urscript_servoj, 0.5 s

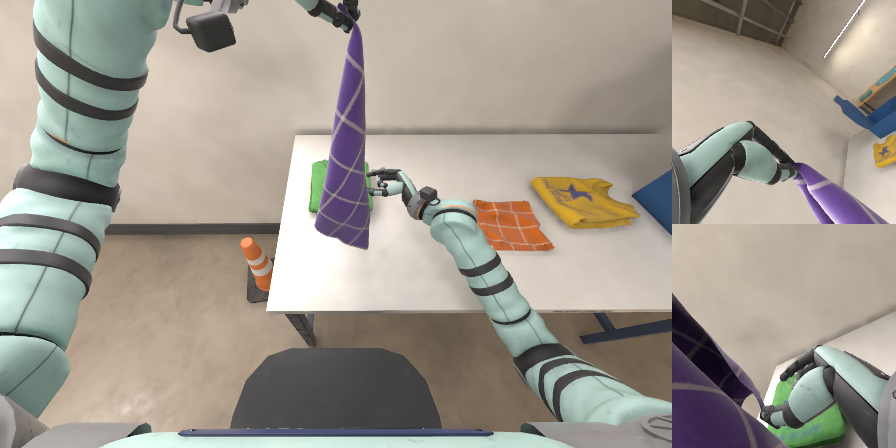R joints 20 27 -16 117 51 -43 89, 517 -78 189, 24 95 -21, 97 -24 0, 25, tips 13 13 105, 13 65 105, 6 37 62. L joints 77 41 -21 114 87 -69 41, 471 -14 492, 36 -61 -71, -35 61 -71, 0, tips 12 -34 105, 14 -45 106, 5 -38 53. Torso joints 249. Base. Head 0 48. Camera 133 0 564, 58 0 -82, 0 -100 0
servoj([0.3537, 0.4787, -0.2873, 2.0341, 0.8821, -0.7505, 1.5527]) # right
rq_move(177) # right
set_thumb([0.013, 0.013, 0.105]) # right
set_index([0.013, 0.065, 0.105]) # right
set_middle([0.006, 0.037, 0.062]) # right
servoj([1.3457, 0.7192, -0.3597, 1.9924, 1.5206, -1.2000, 0.7094]) # left
rq_move(255) # left
set_thumb([0.012, -0.034, 0.105]) # left
set_index([0.014, -0.045, 0.106]) # left
set_middle([0.005, -0.038, 0.053]) # left
set_torso([0.249])
set_base([0.000, 0.000, 0.0000])
set_head([-0.0007, 0.8363])

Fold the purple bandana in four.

set_thumb([0.012, 0.013, 0.104]) # right
set_thumb([0.015, -0.059, 0.094]) # left
set_index([0.019, -0.019, 0.094]) # left
